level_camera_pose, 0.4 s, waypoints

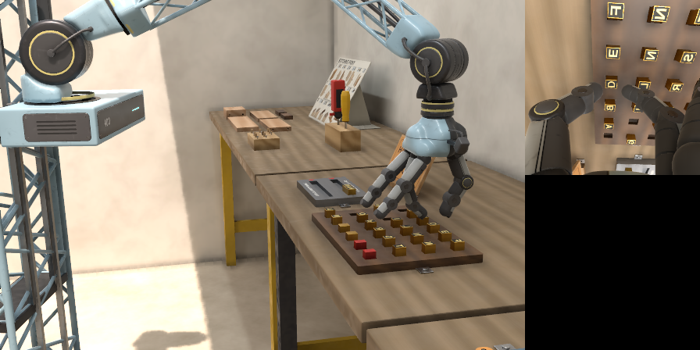R 319 351 1160, -1 100 0, -98 -1 -18, 26, tips 0 -26 176, 30 119 162, 0 23 178, -30 124 157. Camera 402, -1 23 97, 100 3 0
R580588540499600500402499482026t500500500i500500500m500500500r500500500

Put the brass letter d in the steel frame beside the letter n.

R580594541499600500402499482025i500506494r500500501
